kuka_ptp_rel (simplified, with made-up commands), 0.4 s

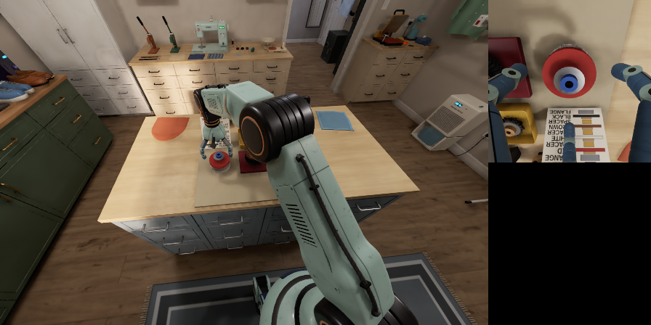R joints -25 44 64 -3 67 -33, 567 267 125, 0 0 -100, 51 86 0, 116, tips 0 -66 147, 57 33 146, -57 33 147. Torso joints 300. Base. Head -6 51. Camera 46 202 667, 62 -7 -78, -11 -99 0

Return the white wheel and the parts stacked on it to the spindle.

PTP_REL {A1 0.17, A2 2.66, A3 1.63, A4 -0.09, A5 -4.29, A6 0.07}
GRIP(116.4)
